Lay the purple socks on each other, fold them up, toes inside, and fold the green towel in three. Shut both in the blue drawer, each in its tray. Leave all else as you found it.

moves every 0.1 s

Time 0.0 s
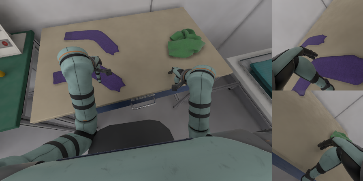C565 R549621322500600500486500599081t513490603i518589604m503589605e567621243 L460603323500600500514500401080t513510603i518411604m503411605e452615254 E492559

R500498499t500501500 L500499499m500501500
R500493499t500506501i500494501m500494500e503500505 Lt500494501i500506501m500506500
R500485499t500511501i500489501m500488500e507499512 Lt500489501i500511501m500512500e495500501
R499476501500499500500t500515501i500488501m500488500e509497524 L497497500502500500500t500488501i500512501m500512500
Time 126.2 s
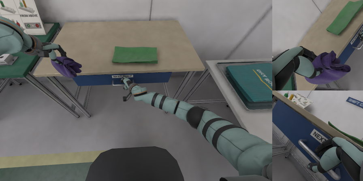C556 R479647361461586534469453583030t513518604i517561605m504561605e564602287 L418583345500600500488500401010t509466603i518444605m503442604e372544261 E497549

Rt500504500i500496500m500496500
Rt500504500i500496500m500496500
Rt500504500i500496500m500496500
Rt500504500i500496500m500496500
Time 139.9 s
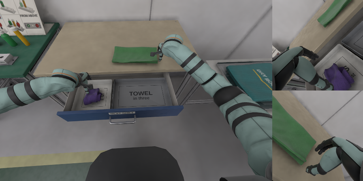C556 R536605386500598521503479598046t512510605i518569606m503569605e584582298 L438615340499600507508507401078t513507604i517418606m503415606e379567268 E497549

L525475530502504500500
L530479534503502500500
L533482537503501500500
R500498499 L533483538504500500500
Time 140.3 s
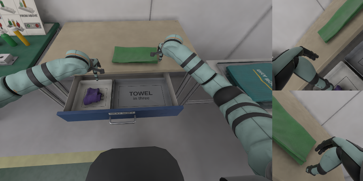C556 R536605386500598521503479598046t512510605i518569606m503569605e584582298 L451607356499600510505510401078t513507604i517418606m503415606e390566282 E497549

R499498499 L532485538505500500500
R496499500 L528491540505502500500
R492500501 L524497543505503500500
R490501501 L520502544505504500500
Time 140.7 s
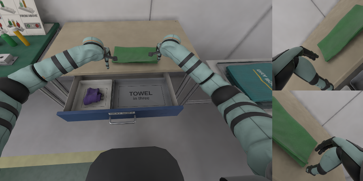C556 R533606386500598521503479598046t512510605i518569606m503569605e582582299 L462605375500599515502515401078t513507604i517417606m503415606e405567294 E497549

R489500501 L517505542505504500500
R490499501 L513504532505503500500e528498513
R494499500 L508502520504502500500
L503501509
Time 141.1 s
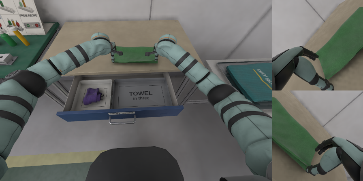C556 R530606387500598521503479598046t512510605i518569606m503569605e579582299 L467606388500598520498520402078t513507604i517417606m503415606e417566299 E497549

L501500502502501500500
hold
L499499498
R500499499
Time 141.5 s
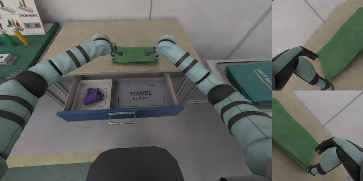C556 R530606387500598521503479598046t512510605i518569606m503569605e579582300 L467606388500598521497521402078t513507604i517417606m503415606e417566299 E497549

hold
R499499499 L499499499
R499499498
L499499498
hold
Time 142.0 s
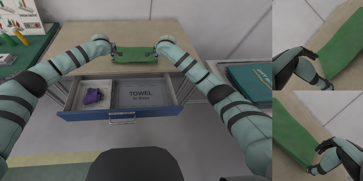C556 R530607387500598521503479598046t512510605i518569606m503569605e578582300 L467607388500598521497521402079t513507604i517417606m503415606e417566299 E497549

R500498499
Lt500499501i500497499
R500500499 L500499499t500491501i500502500m500505500
R500502500 L500501500t500486501i500508500m500511500
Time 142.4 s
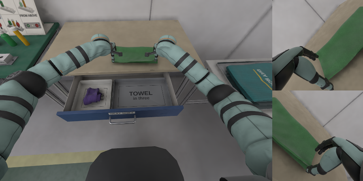C556 R530607387500598521503479598046t512510605i518569606m503569605e578582300 L467607388500598521497521402072t513503605i517419607m503417606e417566299 E497549

R500505502 L500505502t500488500i500507499m500511500
R500507503 L500508503t500491499m500511499
R500510504 L500511504t500498500i500505499m500505500
R500513504 L500513504t500496500i500503500m500505500
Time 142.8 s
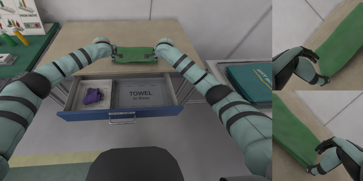C556 R530612389500598521503479598046t512510605i518569606m503569605e577583300 L467612390501598521497521402052t513493605i517426606m503429605e419568299 E497549

R501514503 L500514503i500505500
R500515502 L500514502i500504500
R500512501 L500512501
R500508500 L500509500t500495500m500503500
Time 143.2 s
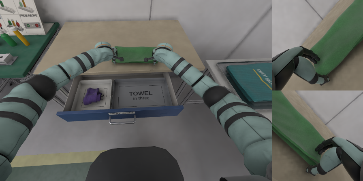C556 R530618390500598520503480598046t512510605i518569606m503569605e575584299 L467618392500598521497521402046t513490605i517431606m503431605e422570299 E497549

R500504500 L500504499t500501500i501500500m500501500
L500501498t500496500i500503500m500502500
L500501499t500493499i500506499m500503499
Lt500495499i500505499
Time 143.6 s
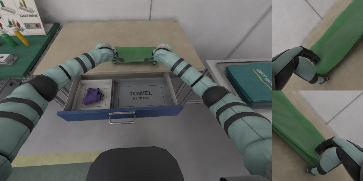C556 R530619391500598521503479598046t512510605i518569606m503569605e575585300 L467619392501598521497521402039t513485604i517434605m503433605e423571300 E497549

Lt500497500m500503500
Rt501500500 Li500501500m500503500
Rt501507500i500495500m500495500 Lt500494500i500505500m500504500
Lt501486497i500510499m500507499
Rt500505500m500495500 Lt502477494i500516497m500510498
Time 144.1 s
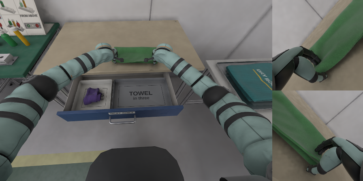C556 R530619391500598520502480598040t513513605i518566606m503566605e575584300 L467619392501598521497521402029t513480604i518439605m503437605e423571300 E497549

Rt500505500i500494500m500495500 Lt502479493i500515496m500510498
Rt500504500i500494500m500495500 Lt501484495i499513497m500509499
Ri500494500m500495500 Lt500488496i499512497m500507499
Rt500505500i500493500m500495500 Lt500488496m500506499
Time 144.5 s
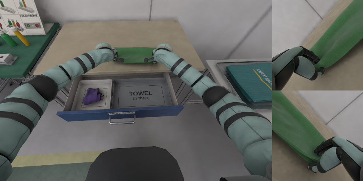C556 R530619391500598521502479598031t513517605i518560606m503561605e575585299 L467619392501598521497521402010t514468602i517445604m503446604e423571299 E497549

Rt500505500i500493500m500495500 Lt501487495i500513496m500507498
Rt500505500i500492500m500495500 Lt501486494i500514496
Rt500506500i500492499m500495500 Lm500507498
Rt500506500i500491499m500494500 Lt501485494
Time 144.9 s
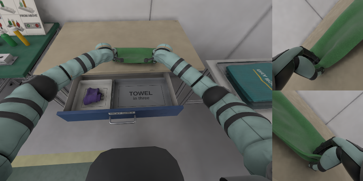C556 R530619391500598521502479598022t513521605i518555606m503557605e575585299 L467619392501598521497521402008t514468602i517447604m503447604e423571299 E497549

Rt500506500i500491499m500494500 Li500514495m501507498
Rt500507499i499492499m500494500 Lt501484494
Rt500508499i499497499m500494500 Li500515495m501507498
Rt500508499m500494500
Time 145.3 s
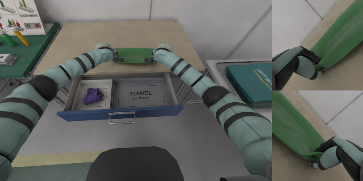C556 R530619391500598521502479598013t513525605i518551607m503551606e575585300 L467619392501598521497521402007t515468602i518447605m504448604e423571300 E497549

Rt500508499m500493499 Lt500483493m500508498
Rt501509498i500491498m500496498 Lm500508497
Rt502521492i499483494m501492496 Li499516494
Rt503531485i498476490m501488494 Lm500508497
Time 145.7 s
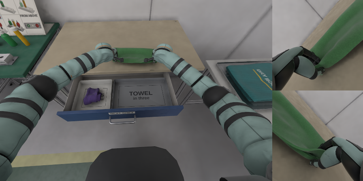C556 R530619391500598521502479598008t513528605i518548606m503549606e575585300 L467619392500598521497521402007t515468603i518447605m504449605e423571300 E497549

Rt504533483i498476488m501487494
R501500499 L500499499t500482492
R501498499 L500497500499500500500
R501490501499500500500 L500490501m500508497
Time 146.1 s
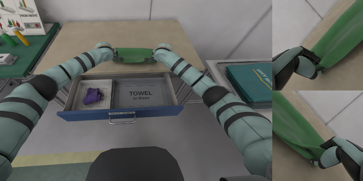C556 R530618391500598521502479598004t513530605i518546606m504547605e575584299 L467618392500598521497521402007t515468603i519448605m504449605e423571300 E497549

R501479504498500500500 L501478504498500500500
R500467505497500500500 L500466505497500500500
R500457503497500500500 L500456502497500500500
R500451498496500500500i498477489 L500451498496500500500e501473507
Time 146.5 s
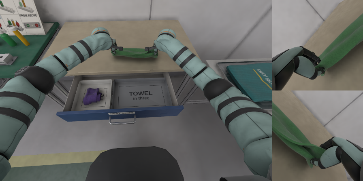C556 R530603392500599516503484599003t513530605i518546606m504547605e574578302 L467603394501599516497516401006t515468603i519448605m504450605e424564301 E497549

R500449493494500500500 L499449493495500500500m500508497e500471506
R500455491494500500500m500489495 L500455490494500500500t500481492e500476504
R500466491496500500500t504532483 L500466491495500500500e502482503
R500479494497500499500t504533483i498477488 L500479494
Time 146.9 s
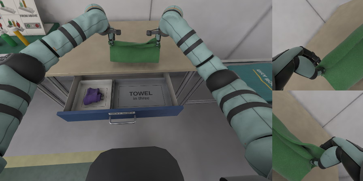C556 R530588390500599510502490599003t513530605i518545606m505546605e573571306 L467588391501600510497510401006t515469603i519449605m503450605e422554303 E497549

R500490498 Li498515494
L500497499
Rm499489494
Li499516494
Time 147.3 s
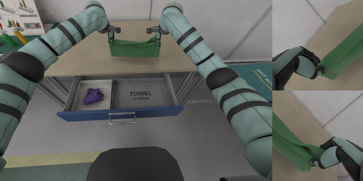C556 R530586389501600509502491600003t513530605i518545606m503545605e573569307 L467586391500600509497509400006t515468603i517448605m503451605e422553303 E497549

hold
Lt501480491
Rt504534482i498477488 Lm501507497
Rm502490495
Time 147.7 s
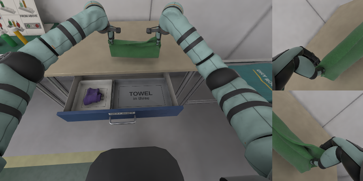C556 R530586389501600509502491600003t513529605i518545606m502545605e573569307 L467586391500600509497509400006t515468603i517449605m504451605e422553303 E497549

hold
R500498498
hold
hold
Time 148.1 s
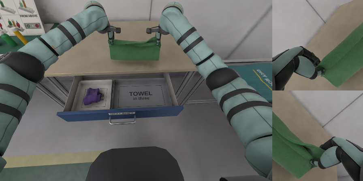C556 R530586389501600509502491600003t513529605i518545606m503545605e573569307 L467586391500600509497509400006t515468603i517449605m504451605e422553303 E497549

hold
R503499491 L502499489
R506500481 L505500477
R510501470e522514490 L510501464
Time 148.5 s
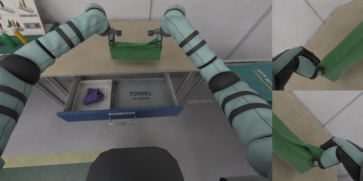C556 R532586384500600509502491600003t513529605i518545606m503545605e576571305 L469586384500600510497510400006t515468603i517449605m504451605e419554302 E497549

R513503461e527517485 L513503453
R515504457e527518482 L515504448499500500500
R514506458499500500500 L515506450
R511516466498499500500 L512517459497499500500
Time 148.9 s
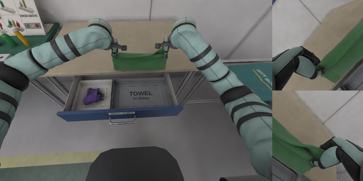C556 R538589367500600510502490600003t513529605i518545606m503544605e588579298 L475589364500600510497510401006t515468603i517449605m504451605e410557299 E497549

R508528476497498500500 L508528472496498500500
R504541487496497500500 L504541485496497500500
R501549495495496500500 L501550494496496500500
R500552498495496500500 L500552497496496500500m500507497
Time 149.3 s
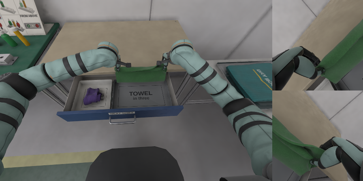C556 R539609362500600504497496600003t513529605i518545606m503544605e592588290 L477609358500600504503504400006t515469603i517449605m504451605e411566297 E497549

R500551497496497499500 L500551496496497500500i500516494e508523496
R501547492497498500500 L500546492497498500500e506520495
R501542485497498500500i498477488 L500541486497498500500m500507497
R501535477497499500500 L501536477497499499500t501479491
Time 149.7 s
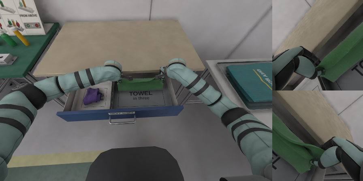C556 R539629358500600498494502600003t513529605i518545606m503544605e593595283 L477629354500600498506498400005t514469603i516450605m504452605e413575294 E497549

R502531471497500500500 L501532470497500499500
R502527467496500500500t504535482 L501528467496500500500m500507497
R502526465496500499500 L501525465496500500500
R502524465496500499500 L502523465496500500500i500516494m500508497
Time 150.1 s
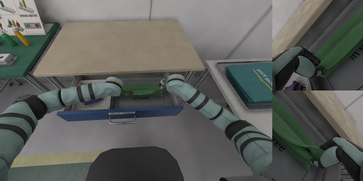C556 R540642343501600493494507600003t513529605i518544606m503544605e596601273 L478642339500600493506493400005t514469604i516450605m503452605e411584289 E497549

R501520467495500500500 L502520468496500500500e497511491
R501515476496500500500 L501515476496500500500
R501510485497500500500 L500510485497500500500t501478490
R500505493 L500505492t501477490
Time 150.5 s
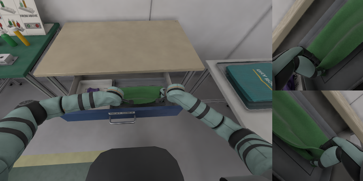C556 R541648334500599488494512599003t513529605i518544606m503544605e598604267 L478648331500599489506489401005t514469604i516451605m503453605e410588286 E497549

L500501497499500500500
L500499499
Li501516493m501508496
hold
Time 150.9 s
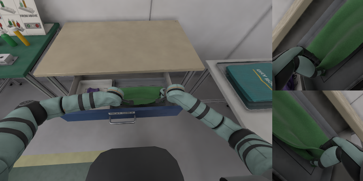C556 R541648334500599488494512599003t513529605i518544606m503544605e598605267 L478648330500599488506488401005t515469604i518451605m503453605e410588285 E497549

Rt504534483i498478489 Lt501478490m501507496
Rt502522491i499489495m501500498 Lt499488495i499506497m500500499
Rt500499498i500511500m501513500 Lt497507500i499491500m500488500
Rt499484500i500522500m501518501 Lt497519500i499482500m500481500
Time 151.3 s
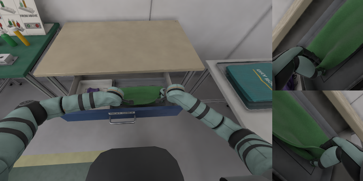C556 R541648334501599488494512599006t513529605i518547606m503547604e598605267 L478648330500599488506488401009t515470604i518448605m504449605e410588286 E497549

Rt499480499i500522499m500522501 Lt497521500i499482500m500481500
Rt499480499i500520498m500519500 Lt498518500i499485500m500485500
Rt500492499i500514497m500515499 Lt500507500i499490499m500490500
Ri499510498 Lt500501500
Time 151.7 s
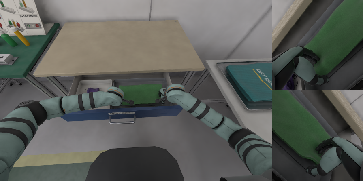C556 R541648334501599488494512599050t513509604i518571604m503572604e598605267 L478648330500599488506488401049t512491604i517429605m504429605e410588286 E497549

hold
Rt500501500i500502500m500502500 Li500499500m499499500
Ri500499501m500500501 Li500501500m499500500
R500498499i500497502m500498501 Li500502500m500501500
R500495499i500496502m500497501 L499496499i501503501m500502501
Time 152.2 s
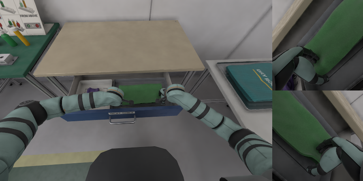C556 R541648334501599488494512599050t512510604i517574605m504573605e598604267 L478648330500599488506488401048t512489604i517428604m503429605e410588285 E497549

R500488498501500500500i500495501m500496500 L499488498501500500500i501503501m500503501
R500479497502500500500i500495500m500496500e505494503 L500478497502500500500i501503501m500503501
R500467497503500500500m500497500e507492505 L500467497504500500500
R500457497505500500500m500498500e506491507 L500457498505500500500i500502500
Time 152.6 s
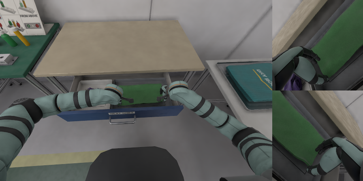C556 R541640334500600491494509599046t512510604i517568605m504569605e600602267 L478640330500600491506491401045t512489604i518431606m503431606e408585286 E497549

R500452499506500500500 L500452499505500500500
R500452500505500500500m500499500 L500452500505500500500
R499461500504500500500 L500462500504500501500
R499474500503500500500 L500474500503500501500
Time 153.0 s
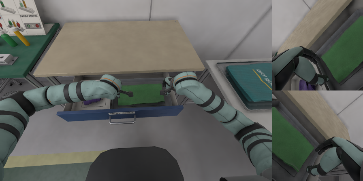C556 R541619334500600500494500600045t513511604i517568605m504568605e602599271 L478620330500600499505499400044t512489604i518432605m503432606e406578289 E497549

R500486500 L500486500
L500495499
hold
hold
R504495500500499500500 L506499493501503499500t500497500i500504500m500504499
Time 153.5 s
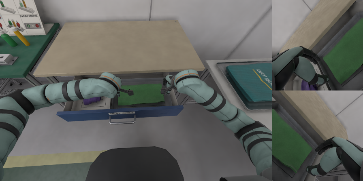C556 R541617334500600500494500600045t513511604i517568605m504568605e602598272 L478618330500600500505500400044t512489604i518432605m503432606e406577290 E497549

R510489501501498500500 L514499486502506497500t500491500i500509500m500510499
R518483501502497500500 L524499477502510496500t500488500i500512500m500513500e506505500
R524479501502496500500 L532499469503514495500t500489500i500512500m500512500e509508500
R527476502503495501500 L535499466504516494500t500490500i500509500m500510500e511512499
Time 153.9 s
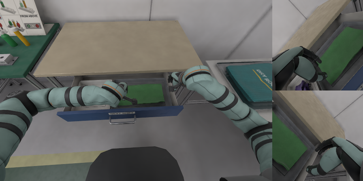C556 R548611335500600502490498599045t513511604i517568605m504568605e609593270 L488618321506600504491504401023t512479604i518444606m503444605e409580290 E497549

R527475503503494501500 L536499465504516493500t500492500i500506500m500505500e512514499
R527475503503494500500 L536499465504517493500t500497500i500504500m500504500e514513499
R526476503503495500500 L535501466504517493500t500497500e515513498
R524478502502496500500 L532506468505515493500t501496499i499505499m500503499e513514496
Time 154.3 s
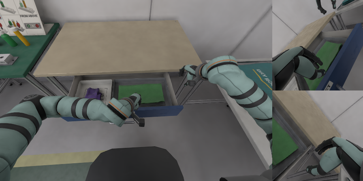C556 R560601337498600507481493598045t513511604i517568605m504568605e618585265 L505618307517598507467512406010t513473604i518450606m503450605e415586289 E497549

R520481501502496500500 L526513472507512493500t500499500i500501500m500501500e510516492
R512487501 L516527479510508492500t500499500e502520485
R506493500 L507539487513504492500i500498500e495522480
L501542496514502492500e493519480
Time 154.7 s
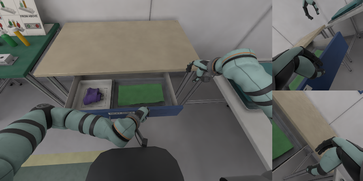C556 R566596338498600508477491597045t513511604i517568605m504568605e621581263 L513629298528594519458530414007t513471604i518451605m503451605e417595284 E497549

L498539503513501493500e494514484
L496530514511500495500e496506492
L496520524509499496500e499499500
R499499500500499500500 L496511534507497497500m500498500e501496504
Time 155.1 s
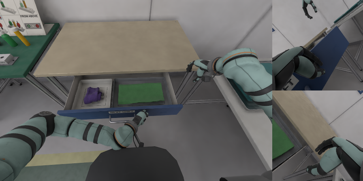C556 R567596338498600509478491597045t513511604i517568605m504568605e622581263 L513643304536587534460547422007t513471604i518450605m504452605e416598280 E497549

R499499500 L496507539506496498500e504496506
L495503543506494498500e506496507
L495500544506492499500m500497501e509497507
L496499544507492499500e512498507
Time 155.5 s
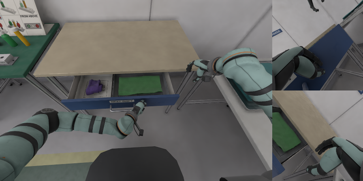C556 R567596338498600508477491597045t513511604i517568605m504568605e621581263 L512645322535582545467556424007t513471604i518450605m504451605e419597282 E497549

L496498543507492499500e514499506
L496498543506492499500m499497501e515499506
L496498543506492499500e518499506
L496498543507492500500m499496501e521499506
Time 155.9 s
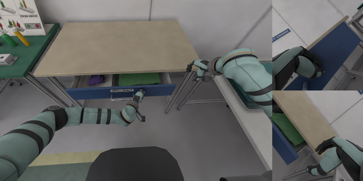C556 R567596338498600508477491597045t513511604i517568605m504568605e621581263 L511645342530577557477564426007t513471604i518450605m504452605e425597285 E497549

L496499542507492500500e523499506
L497499538506493499500m499495501e523498506
L497498533504494499500m499495502
L498498526502496500500
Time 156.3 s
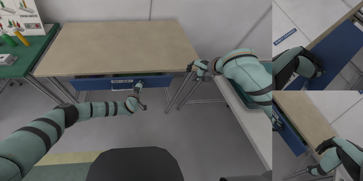C556 R566596338498600508477491597045t513511604i517568605m504568605e621581262 L510645359524571566485570430008t513471604i518450605m503451605e435596287 E497549

L498498520m500495502
L498498516501500500500
L498498513
L499497510
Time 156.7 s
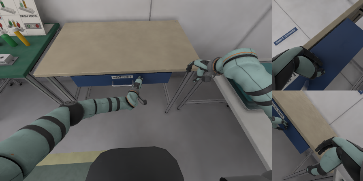C556 R566596338498600508477491597045t513511604i517568605m504568605e621581263 L509645367523570567485571431008t513471604i518450605m503450605e440594289 E497549

L499498507
hold
hold
L499499502
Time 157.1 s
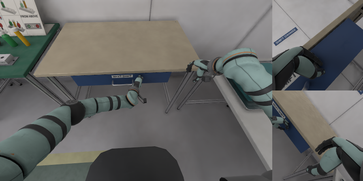C556 R567596338498600508477491597045t513511604i517568605m504568605e621581263 L509645369523570568485571431007t513471604i518450605m504453604e441594290 E497549

Lm500493503
Lm500492503
hold
R499499500 L499500501m499490503
Lm499490504
R498498500 Lm499489504
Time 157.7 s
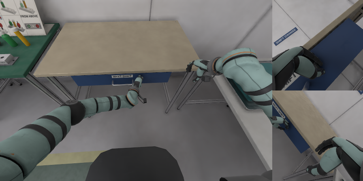C556 R566596338498600508477491597045t513511604i517568605m504568605e621581263 L509645369523570568485571431007t513471604i518450605m504453605e441594290 E497549

hold
R499499500 Lm499489503
hold
L499498498t500506500i500494500m499482502
L499495492t500511500i500489500m499478501
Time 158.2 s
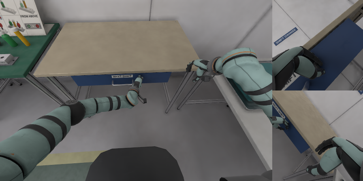C556 R566596338498600508477491597045t513511604i517568605m504568605e621581263 L509644368523570568485571431009t513472604i518449605m503450605e440594289 E497549

R499498499 L500490482499500500500t500515500i500485500m499473500e486500500
L499485471m500474498e479501498
L496480465497500501500m501493499e474501497
L492475466494499503500m501506500e472497498
